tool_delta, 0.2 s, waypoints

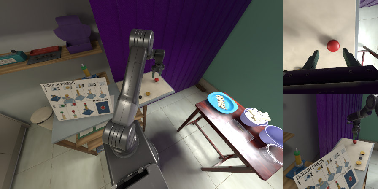R 147 627 729, -1 100 0, 92 1 39, 66. Base. Camera 714, 0 79 62, 100 0 0

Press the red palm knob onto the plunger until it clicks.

R498507502499500500500 B500500500
